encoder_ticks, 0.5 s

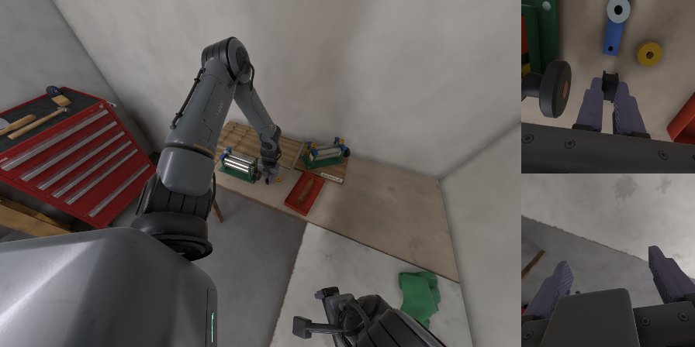R joints 135 0 -119 122 -43 25 -149, 319 24 243, 0 0 -100, 0 -100 0, 94. L joints -37 120 -27 106 -21 9 -8, 283 579 38, 0 0 -100, 84 -55 0, 17. Torso joints 643. Base. Head 82 52. Camera 171 74 754, 9 61 -79, 99 -14 0
3584,2044,693,3433,1562,2329,350,94,1629,3419,1743,3254,1814,2151,1962,17,643,0,0,2048,2977,2642

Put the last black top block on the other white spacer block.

3582,2043,692,3433,1562,2328,350,94,1902,3565,1502,3382,1896,2207,1954,0,644,0,0,2048,2976,2642
